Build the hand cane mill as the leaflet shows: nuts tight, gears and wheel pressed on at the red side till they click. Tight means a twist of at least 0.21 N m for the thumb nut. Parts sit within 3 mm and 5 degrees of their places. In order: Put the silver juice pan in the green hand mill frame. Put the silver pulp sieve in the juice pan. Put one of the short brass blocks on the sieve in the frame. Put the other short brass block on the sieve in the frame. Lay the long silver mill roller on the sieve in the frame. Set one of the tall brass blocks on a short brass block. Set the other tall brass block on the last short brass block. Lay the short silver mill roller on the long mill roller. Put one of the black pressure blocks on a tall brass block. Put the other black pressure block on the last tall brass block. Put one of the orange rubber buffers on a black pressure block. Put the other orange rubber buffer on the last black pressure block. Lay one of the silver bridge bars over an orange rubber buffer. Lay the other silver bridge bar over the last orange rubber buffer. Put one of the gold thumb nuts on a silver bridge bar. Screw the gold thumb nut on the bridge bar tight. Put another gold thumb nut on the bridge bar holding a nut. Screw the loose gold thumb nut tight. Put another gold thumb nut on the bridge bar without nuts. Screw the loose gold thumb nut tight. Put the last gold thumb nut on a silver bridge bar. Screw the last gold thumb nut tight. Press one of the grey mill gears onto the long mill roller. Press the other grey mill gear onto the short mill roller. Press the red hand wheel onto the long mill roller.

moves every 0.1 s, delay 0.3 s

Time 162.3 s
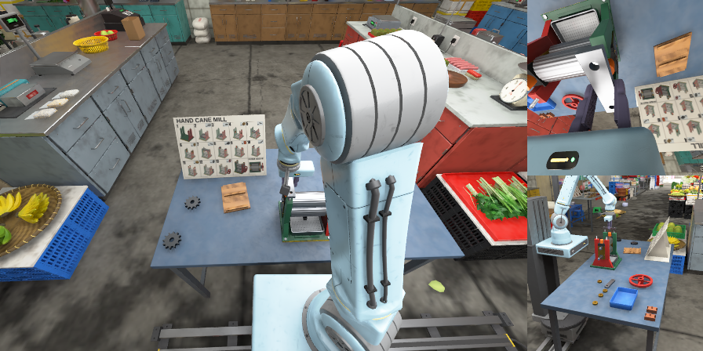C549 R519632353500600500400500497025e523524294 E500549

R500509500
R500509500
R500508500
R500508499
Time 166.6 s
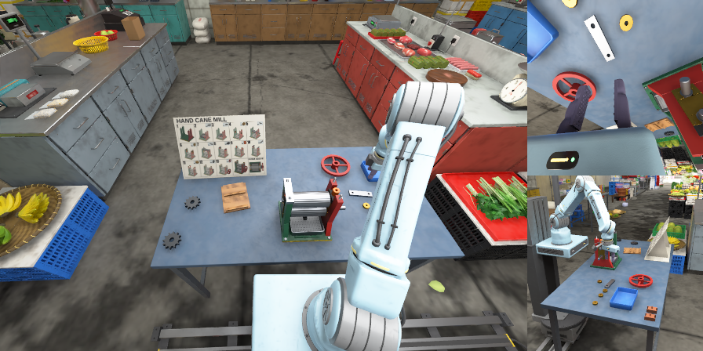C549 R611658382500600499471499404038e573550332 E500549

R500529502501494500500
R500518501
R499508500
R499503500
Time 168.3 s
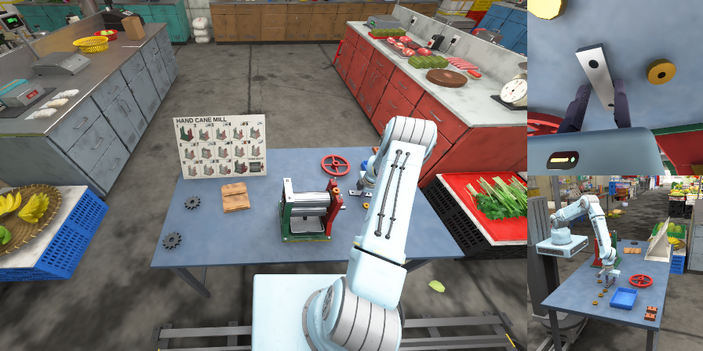C549 R615694384500600499489499401038e587577345 E500549

R500500500500500500478
hold
hold
hold
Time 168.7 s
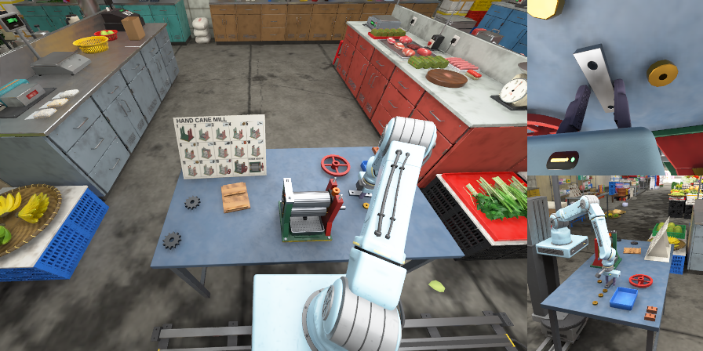C549 R615695384500600500489500401038e587577345 E500549

hold
hold
R500499500
R500491500
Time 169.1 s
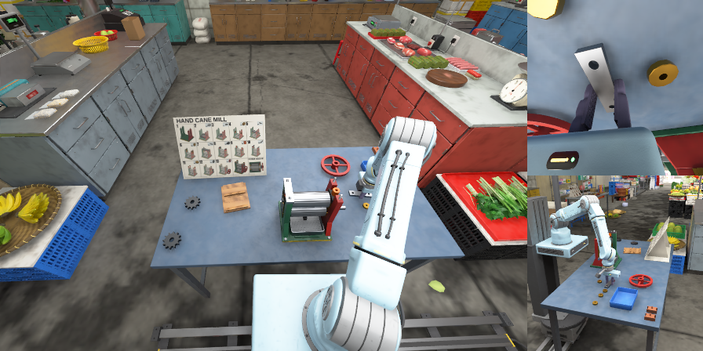C549 R615695384500600500489500401025e587577345 E500549

R500482500
R500479500
R500481500
R500486500
R500491500
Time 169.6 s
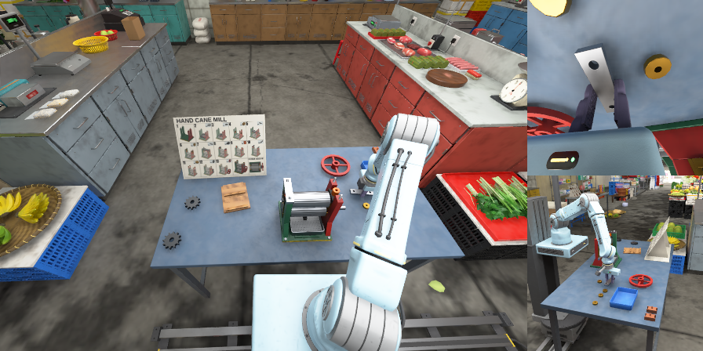C549 R615690384500600500489500401025e586575344 E500549

R500495500
R500498500
hold
hold
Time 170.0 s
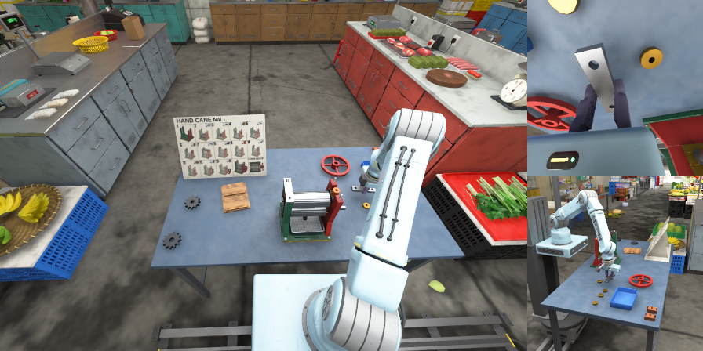C549 R615685384500600500489500401025e585570342 E500549

R500486500
R499471500500501500500
R496457498500507500500
R491451494500514500500
R481449489500521500500e468462483
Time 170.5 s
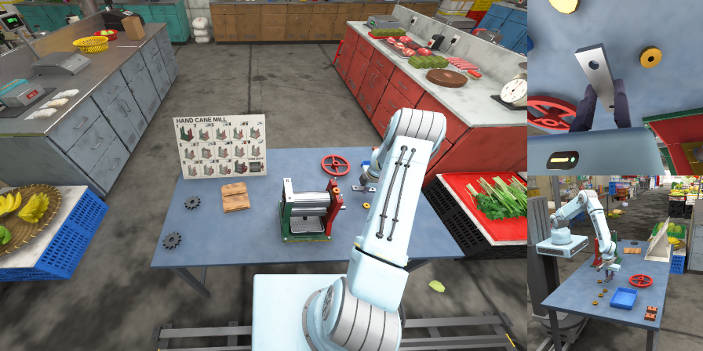C549 R615683383500600500489500401025e585569341 E500549

R470451483500527500500
R462456480500531500500
R459460477499533500500
R456463476499534500500
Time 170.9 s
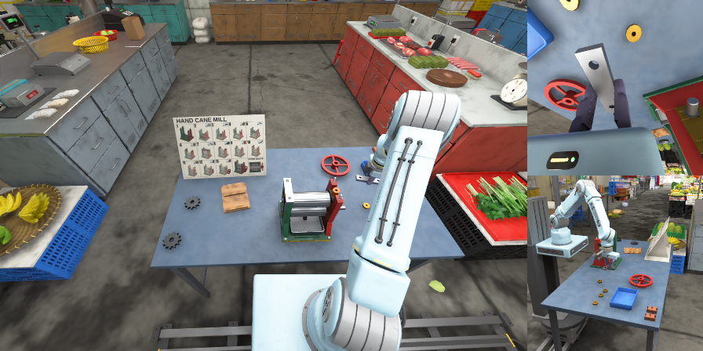C549 R611663381500600500470500405025e576554334 E500549

R454465475500535500500
R455467474500534500500
R455467474500533500500
R454468475499531501500
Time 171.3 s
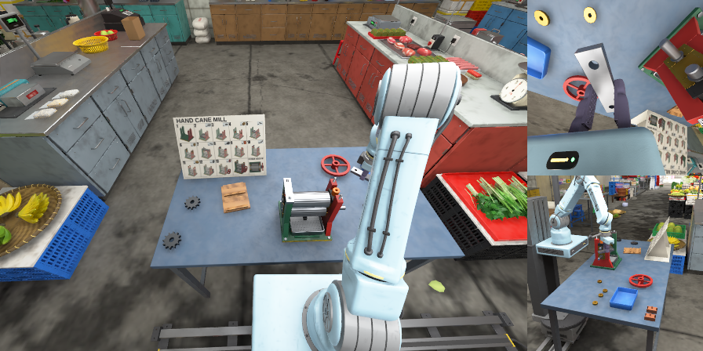C549 R593645372500600500429500430025e557539323 E500549

R455472475499529501500
R462487479499523500500e479487471
R471501484500516500500
R483510492500509500500
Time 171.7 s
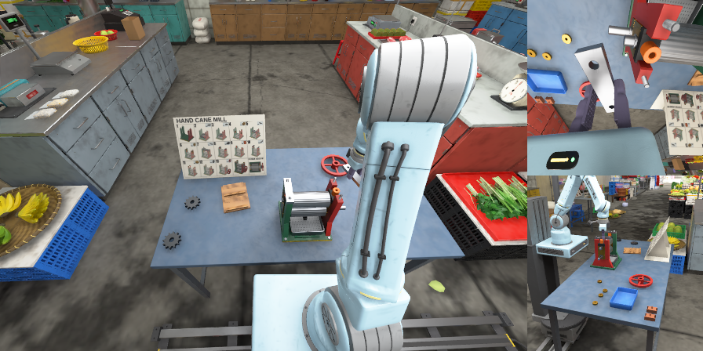C549 R574631361500600500404500471025e542527307 E500549

R495511497
R500508500
hold
hold
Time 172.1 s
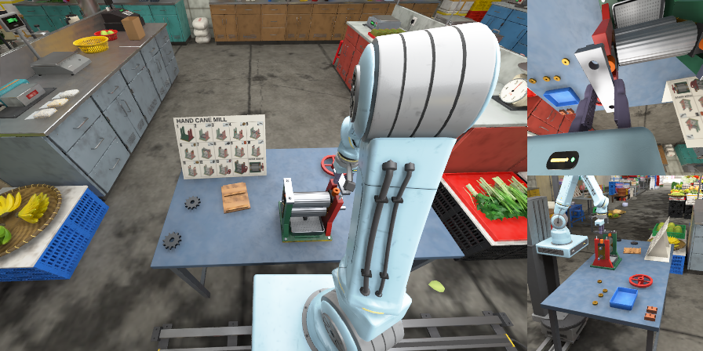C549 R561630354500600500400500497025e536524299 E500549

hold
hold
R500504500499501500500
R500509501
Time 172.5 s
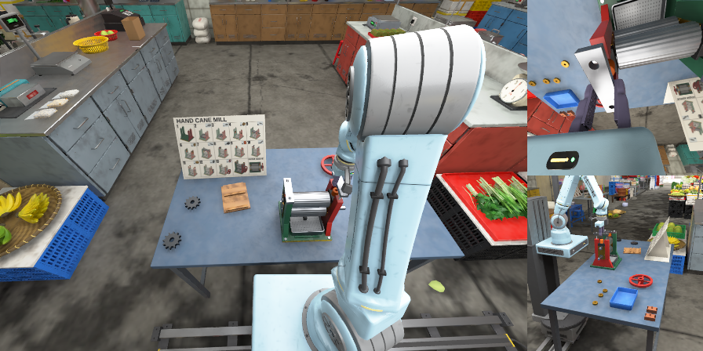C549 R561632354499600500400499497025e536525300 E500549

R499510501499501500500
R500509500
R500509500
R500509500
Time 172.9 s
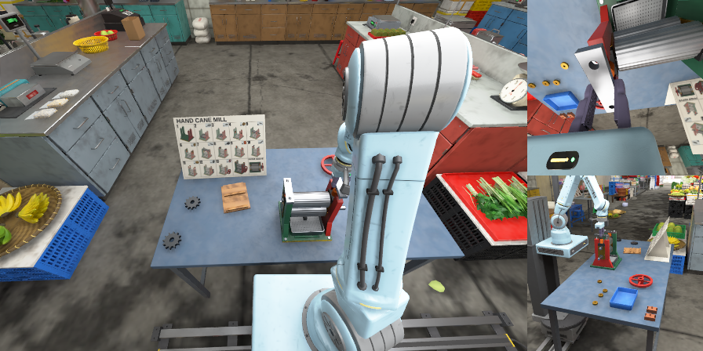C549 R561635354499600499400499498025e535526302 E500549

R500508500
R500507500
hold
hold
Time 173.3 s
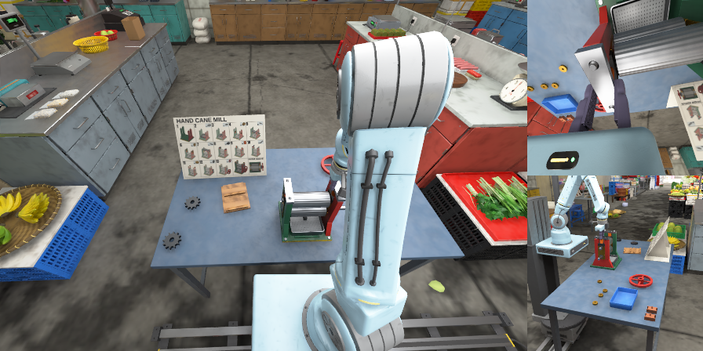C549 R561639354499600499400499499025e535527306 E500549

hold
R500501500500500500515
R500501500500500500508
hold
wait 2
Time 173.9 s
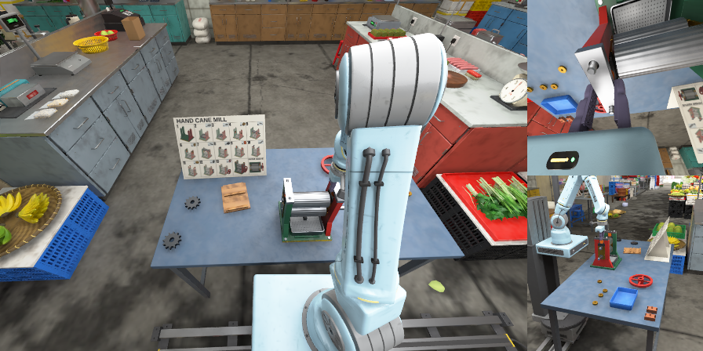C549 R561640354499600499400499499025e535528307 E500549

hold
hold
hold
R499500500
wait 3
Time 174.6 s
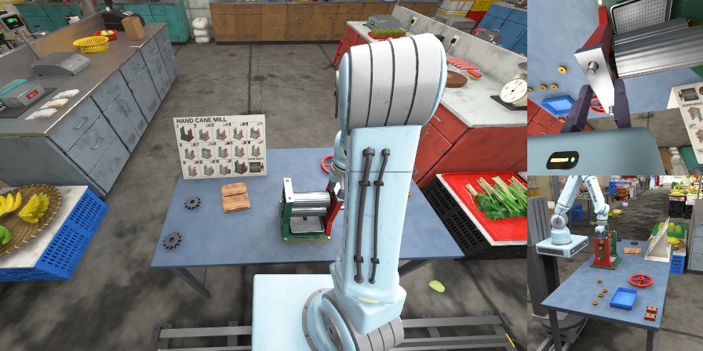C549 R561640354499600499400499499034e535528307 E500549

R500487500
R502475500500499500508
R510473502500497500500
R520480506500495500500
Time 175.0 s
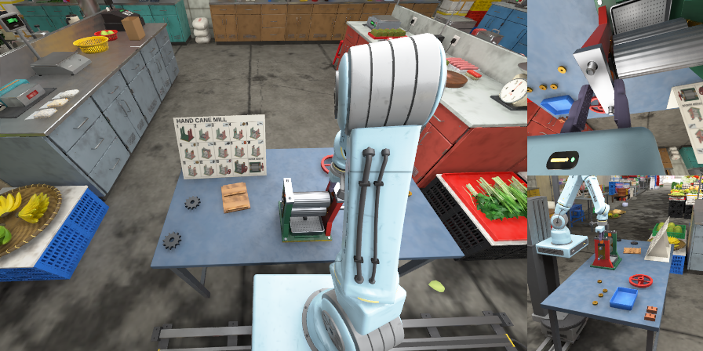C549 R561640354499600498400499499034e535528307 E500549

R537495511500492500500
R550510513500488500500
R557521516500486500500e525519537
R557524516500485500500
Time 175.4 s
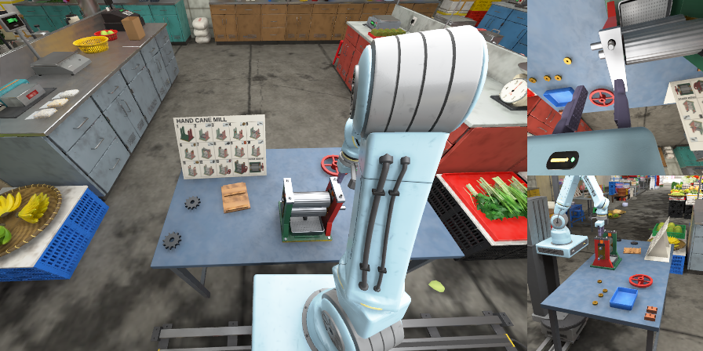C549 R567630356500600499400499493042e538525301 E500549

R556524515500483500500
R558525515501482500500
R559526516501482500500
R558525516501482499500
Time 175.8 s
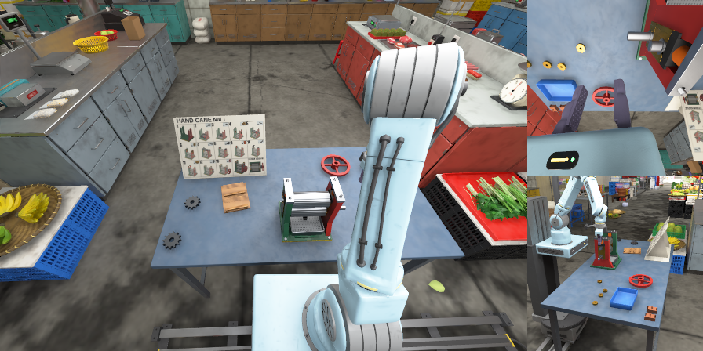C549 R591638362499600498404499472042e549532315 E500549

R557525516501482499500
R558525516501482500500e544534518
R558525516500482500500
R557526516500482500500
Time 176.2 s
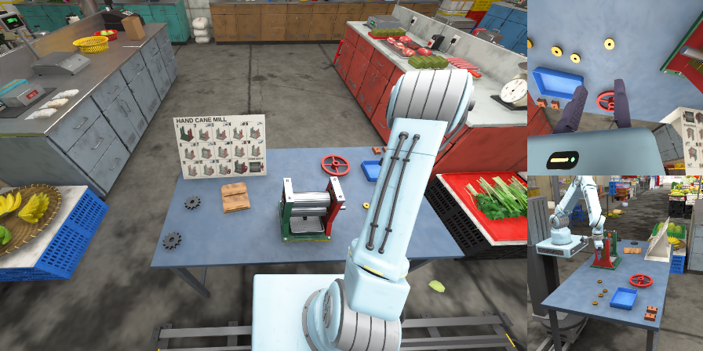C549 R616649369500600499415499447042e568543326 E500549

R557526516501482500500
R557525516501483499500
R554526516501485499500
R549527515501487500500
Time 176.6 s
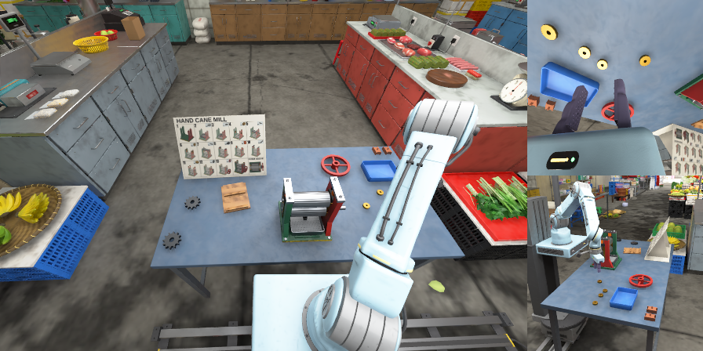C549 R641660375499600499433499426042e587559333 E500549

R541528512501489500500
R531530510501491499500
R517526506500494499500
R506519504
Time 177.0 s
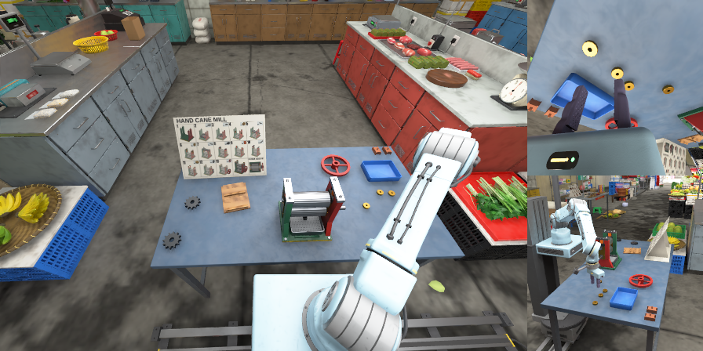C549 R664671381500600500450499413042e606581334 E500549

R501510502
R500504501
hold
hold
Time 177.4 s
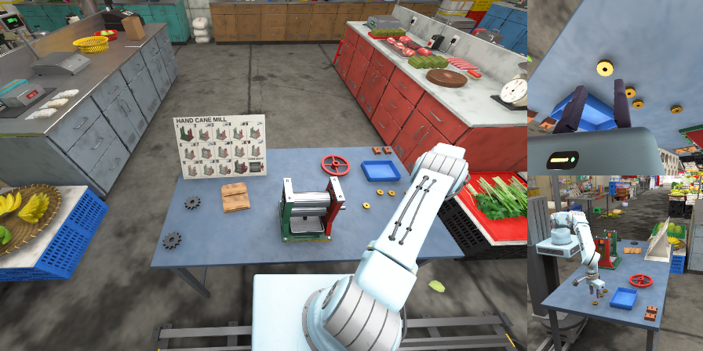C549 R670681383500600499456500410042e613597335 E500549

R499500501500499500500
hold
R500500500
hold
R500501500
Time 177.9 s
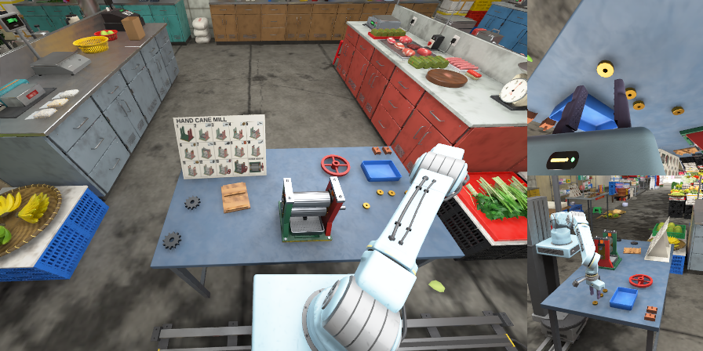C549 R670682383500600500457500410042e613597335 E500549

R500509500500499500500
R500518500501498500500
R501523500
R501522500500499500500
R500518500
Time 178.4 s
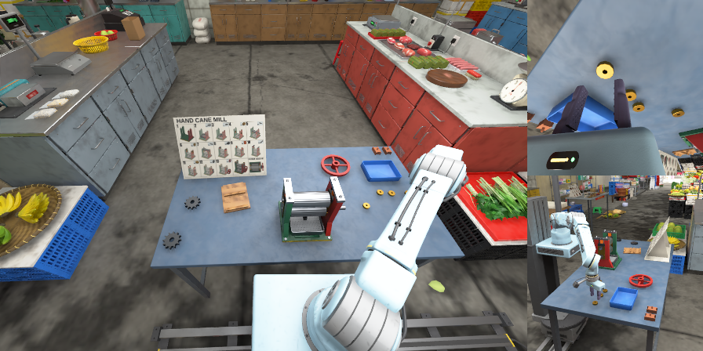C549 R670684383500600500458500409042e613598335 E500549

R500513500
R500507500
hold
hold
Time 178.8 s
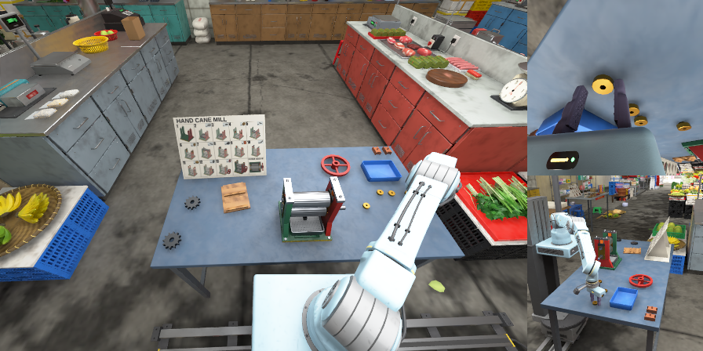C549 R670693383500600500459500409042e615605335 E500549

R500500500500500500477
hold
hold
hold
R500499500
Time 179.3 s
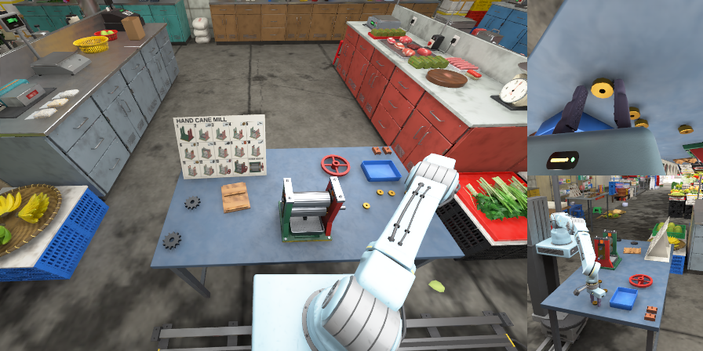C549 R670694383500600500459500409041e615606335 E500549

R500492500
R500484500
R500479501
R500481501
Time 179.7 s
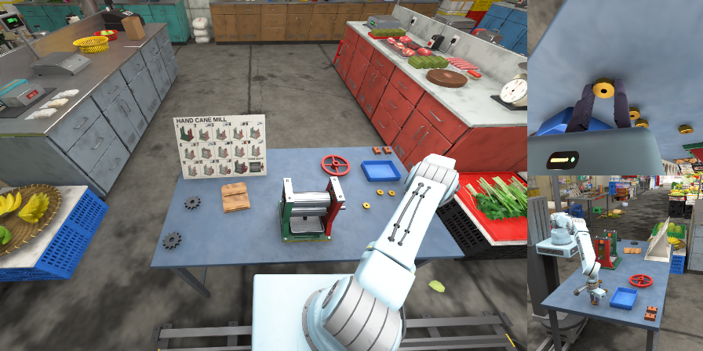C549 R670694383500600500459500409029e615606335 E500549

R499486500
R500490500
R500495500
hold
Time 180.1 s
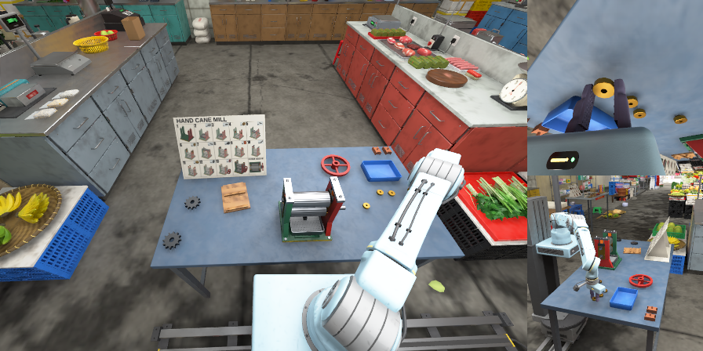C549 R670686383500600500459500409029e614601335 E500549

hold
R490493496500498500500e493483503
R479487491500495500500e486464502
R469479487500491500500e481452499
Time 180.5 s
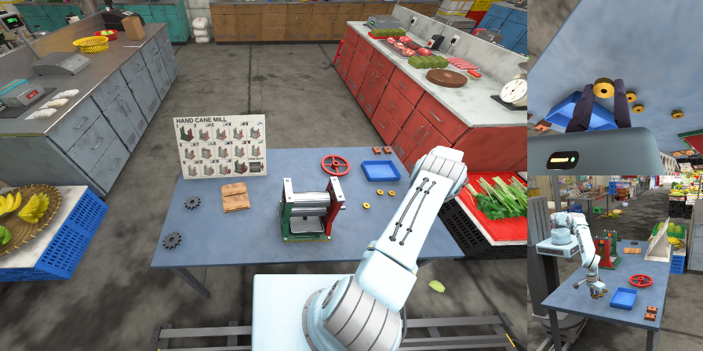C549 R670684383500600500459500409029e614599334 E500549

R463477485500489501500
R457473483500487500500
R453470481500485500500
R451469480499483501500
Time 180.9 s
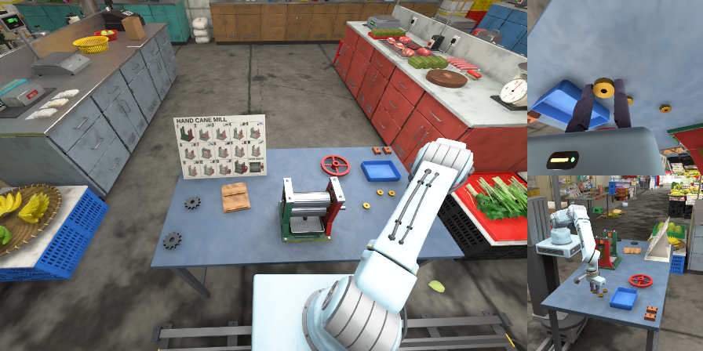C549 R662679380500600500466500406029e609586335 E500549

R452470480499483501500
R452471481500482501500
R452470481500482500500
R452470480499482500500
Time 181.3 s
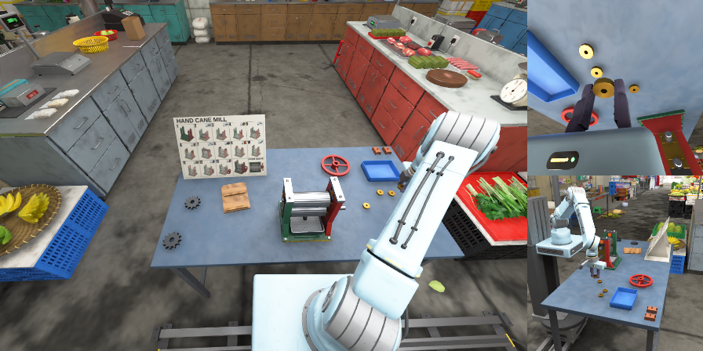C549 R643667372500600501487501401029e598562329 E500549

R451469481499481500500
R452470481499481501500e469467474
R452470481499481501500
R452470481500482501500
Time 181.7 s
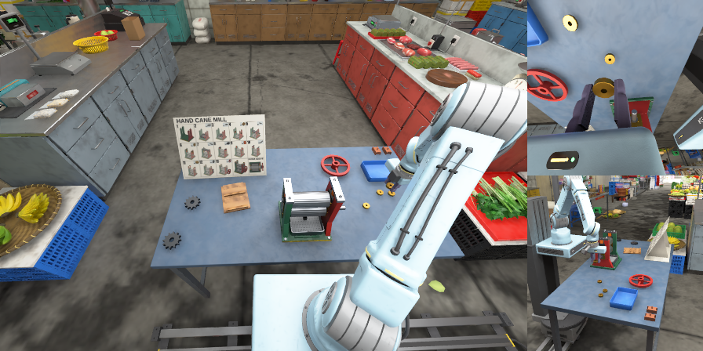C549 R622654364500600501514501401029e586544319 E500549

R452470480500482500500
R452470480499483500500
R452470481499483501500
R453472482500484501500
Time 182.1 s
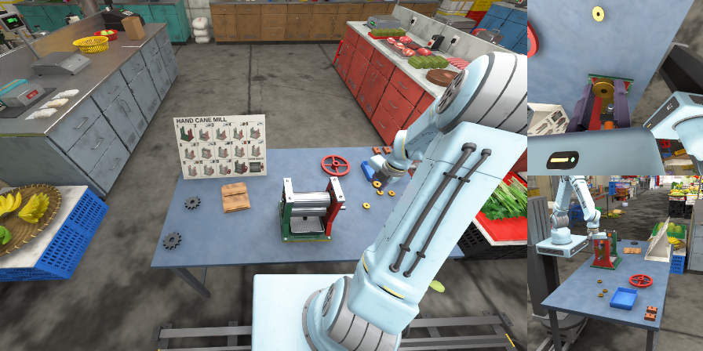C549 R601641356500600501541501409029e573531306 E500549

R454475482500486500500
R460488485499489500500
R470503488499492500500
R484511494499495501500
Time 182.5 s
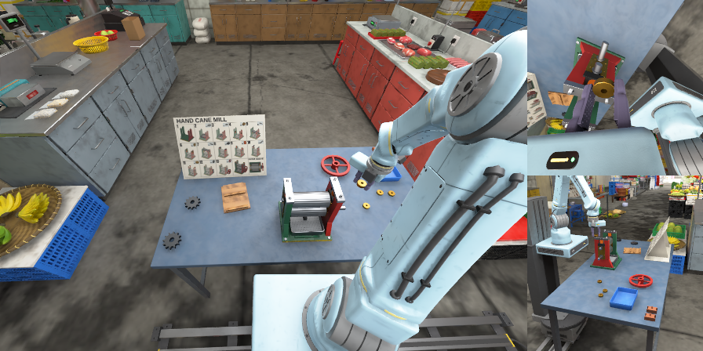C549 R581628348500600501563501422029e560522291 E500549

R494511498
R499508500
hold
hold
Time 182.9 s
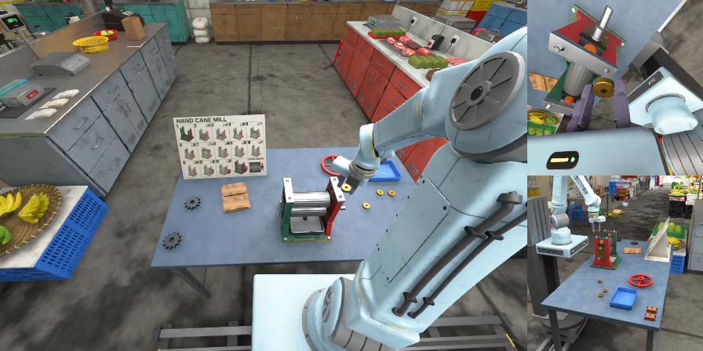C549 R568627342500600500572500431029e555519285 E500549

hold
hold
R500505501501499500500
R500510501
R500511500
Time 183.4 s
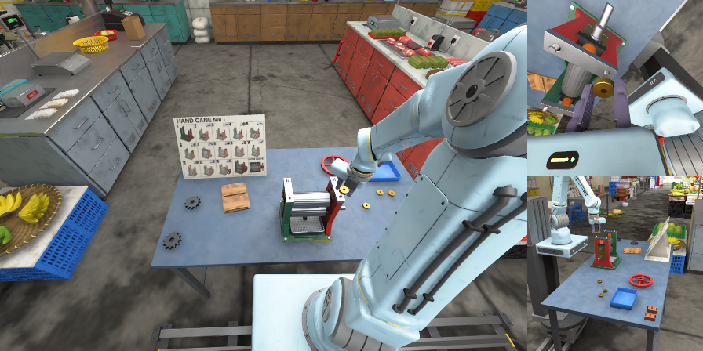C549 R567630342499600500572500431029e555520286 E500549

R500509500
R500508500
R500506500500502500500
R499503499500516500500
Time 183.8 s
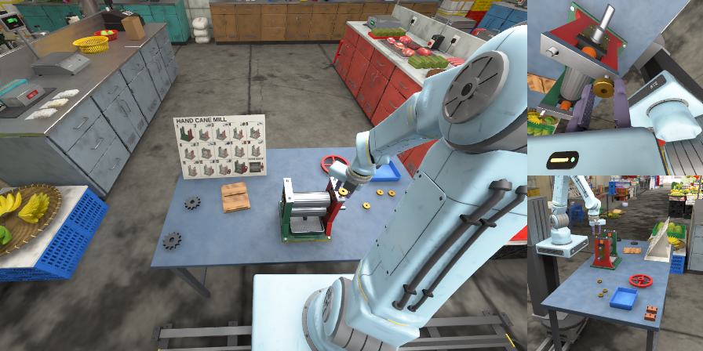C549 R567633342499600500573501432029e556521289 E500549

R497502498500532500500
R495502498500543500500
R494502499500549500500
R493502500500551500500
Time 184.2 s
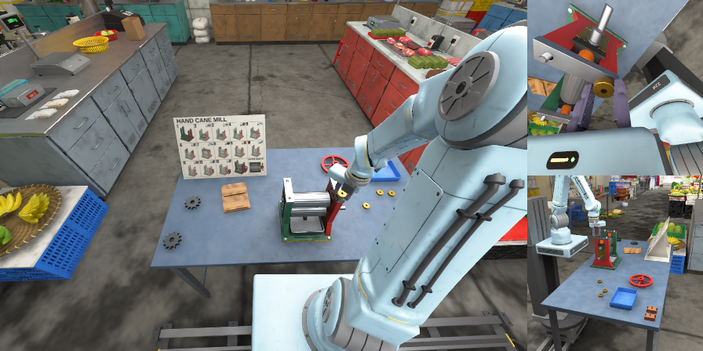C549 R567635342499600500566501425029e557521291 E500549

R493502501500551500500
R494502502500551500500
R494502503500551500500
R494502504500552500500
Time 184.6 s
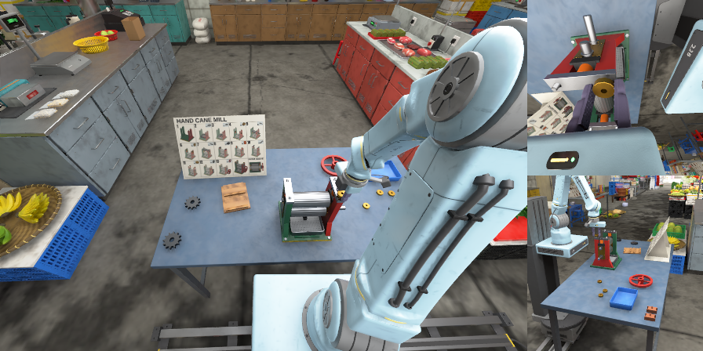C549 R565635341500600500504500400029e553521291 E500549

R495502505500553500500
R496502506500553500500e488503508
R497502507500553500500
R499502507500554500500
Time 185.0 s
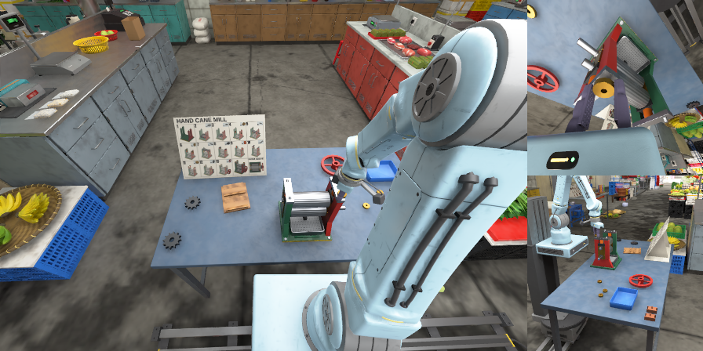C549 R562635342500600500434500425029e550521292 E500549

R500502508500555500500
R502502508500557500500
R503502507500557500500
R504502507500557500500
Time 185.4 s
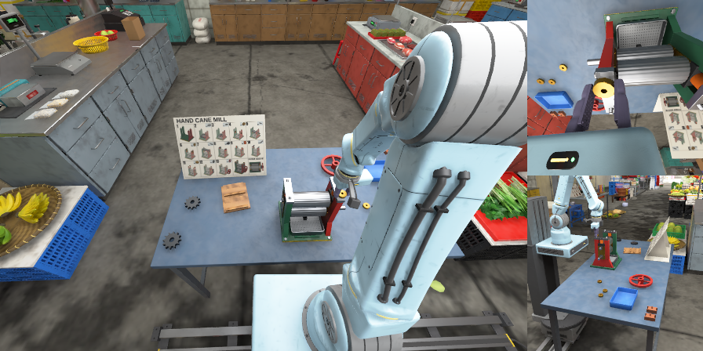C549 R561635345500600500400500495029e545522294 E500549

R506502505500557500500
R506502504500557500500
R507502503500557500500e484506510
R507502501500558500500
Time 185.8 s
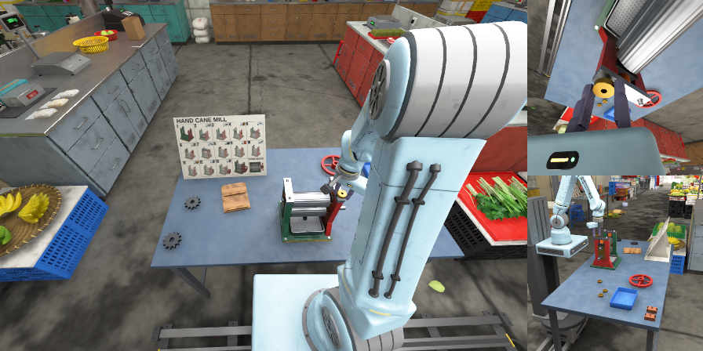C549 R562635348500600499430501571029e541523298 E500549

R507502499500557500500
R507502498500557500500
R506502496500557500500
R505502495500557500500
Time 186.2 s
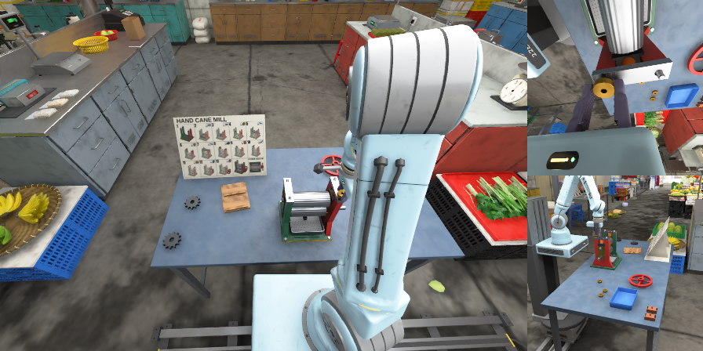C549 R565635349500600499507501600029e535525301 E500549

R504502494500558499500
R503502493500558499500
R501502493500557500500
R500502493500558500500
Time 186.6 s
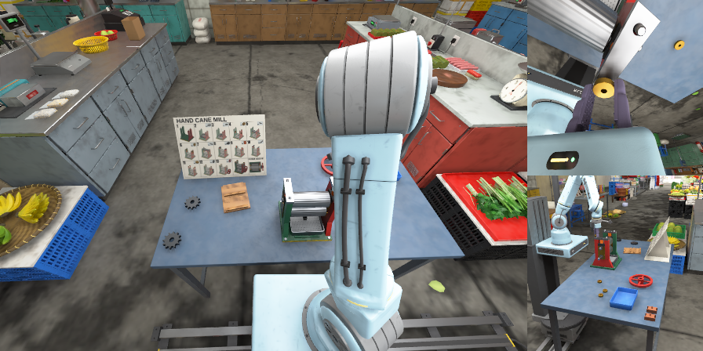C549 R568635347499600500579501561029e528527304 E500549

R498502493500558500500
R497502494500556499500
R496502495500550499500
R496502496500541500500
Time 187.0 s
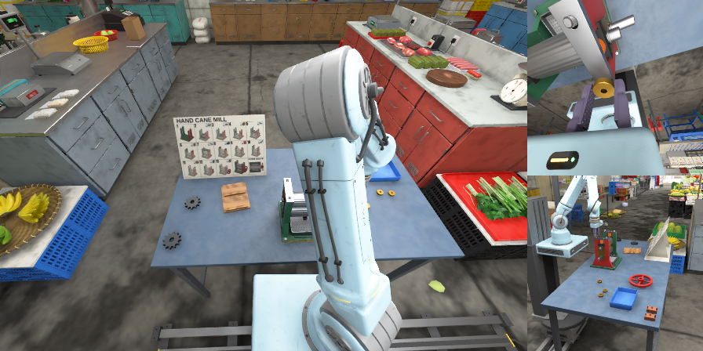C549 R568635344499600500598501481029e517533308 E500549

R498502498500525500500
R499502499
hold
hold
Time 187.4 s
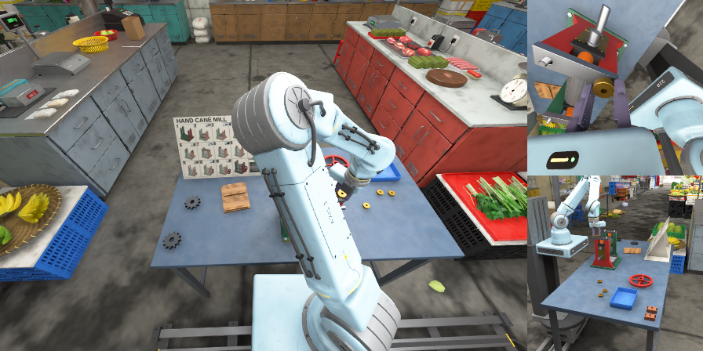C549 R567635342499600501560501420029e503542313 E500549

R500502500499501500515
R500502500499501500511
R500502500500500500500
hold
